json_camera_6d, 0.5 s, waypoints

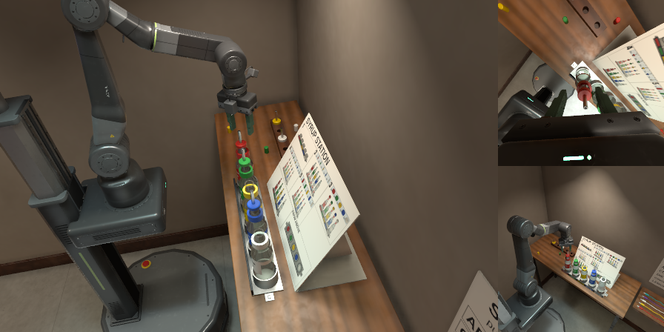R -23 -116 1140, 12 75 65, 84 27 -47, 54. Base. Camera 892, -11 -75 -65
{"arm": {"position": [-0.023, -0.116, 1.140], "rotation": [0.526, -0.601, 0.602, 0.843, 0.270, -0.466], "gripper": 0.054}, "base": [0.000, 0.000, 0.000]}

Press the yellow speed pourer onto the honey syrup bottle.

{"arm": {"position": [0.020, -0.168, 1.247], "rotation": [0.525, -0.600, 0.603, 0.843, 0.272, -0.464], "gripper": 0.054}, "base": [0.000, 0.000, 0.000]}
